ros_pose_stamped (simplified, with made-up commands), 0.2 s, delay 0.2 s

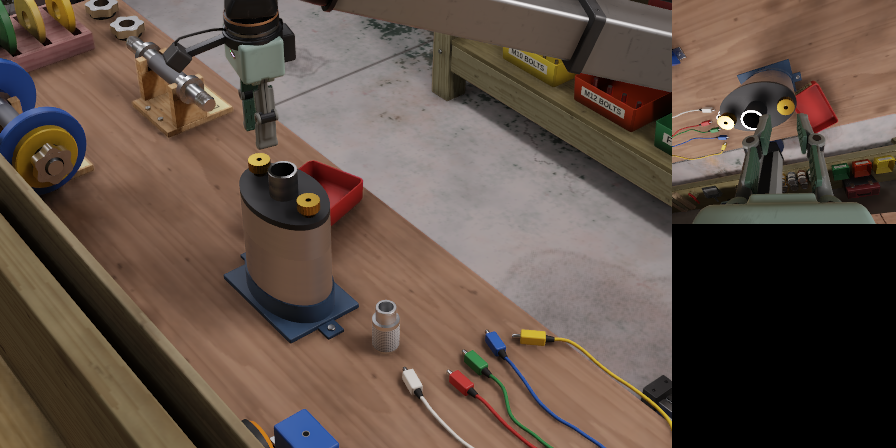R 895 -483 240, 0 0 -100, -24 -97 0, 33. Camera 1491 504 1011, -45 -63 -63, -80 60 -2
pose: {position: {x: 0.8951, y: -0.4832, z: 0.2396}, orientation: {x: -0.993, y: 0.119, z: 0.001, w: 0.000}}
gripper: {position: 0.0331}

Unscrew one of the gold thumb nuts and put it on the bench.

pose: {position: {x: 0.8974, y: -0.4849, z: 0.2380}, orientation: {x: -0.989, y: 0.150, z: 0.001, w: 0.000}}
